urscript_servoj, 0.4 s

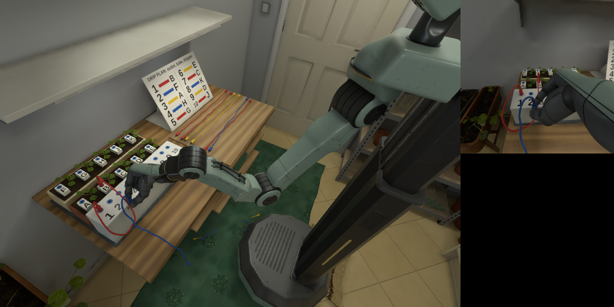R joints -49 30 108 -23 -94 69, 570 464 1003, 19 53 -83, 94 -33 0, 1, tips 19 41 148, 22 69 150, 8 54 75, -13 52 68. Torso joints 571. Base. Camera 174 675 1613, 27 -64 -72, -88 -47 9
servoj([-0.8490, 0.5261, 1.8896, -0.4068, -1.6417, 1.1968])
rq_move(253)
set_thumb([0.019, 0.041, 0.148])
set_index([0.022, 0.069, 0.150])
set_middle([0.008, 0.054, 0.075])
set_ring([-0.013, 0.052, 0.068])
set_torso([0.571])
set_base([0.000, 0.000, 0.0000])

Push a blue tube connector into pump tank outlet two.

servoj([-0.8492, 0.5254, 1.8907, -0.4067, -1.6392, 1.1992])
rq_move(255)
set_thumb([0.021, 0.055, 0.144])
set_index([0.024, 0.056, 0.146])
set_middle([0.008, 0.054, 0.076])
set_base([0.000, 0.000, 0.0002])
